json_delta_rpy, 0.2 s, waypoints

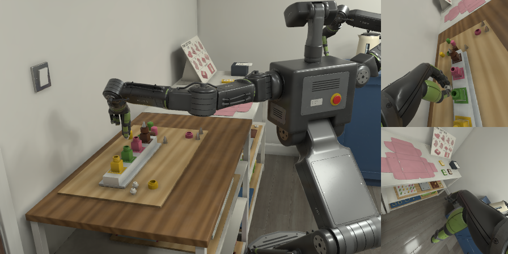R 382 -306 314, 0 0 -100, 100 0 0, 96, tips 15 -12 123, 21 106 124, 4 106 125, -13 107 122, -28 104 102. L 154 700 155, 1 0 -100, -97 23 -1, 9, tips 15 -34 125, 23 -57 125, 6 -58 126, -10 -43 56, -22 -41 51. Base. Camera -1220 925 707, 88 -31 -36, -34 -94 -3

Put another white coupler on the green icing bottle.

{"right": {"position": {"x": 1.0, "y": 0.2, "z": -0.3}, "rotation": {"roll": 0.0, "pitch": 0.1, "yaw": 0.0}}, "left": {"position": {"x": -12.0, "y": 4.1, "z": -15.5}, "rotation": {"roll": 0.0, "pitch": 0.4, "yaw": 0.0}, "grip": 0.00, "thumb": {"thumb_x": 0.4, "thumb_y": -12.2, "thumb_z": -3.4}, "index": {"index_x": -0.2, "index_y": 4.0, "index_z": -1.9}, "middle": {"middle_x": -0.4, "middle_y": 8.8, "middle_z": -4.1}, "ring": {"ring_x": 0.0, "ring_y": -0.8, "ring_z": -0.8}, "little": {"little_x": 0.1, "little_y": -0.7, "little_z": -0.8}}, "base": {"forward": 0.2, "left": 0.1, "turn_left": 0.0}}
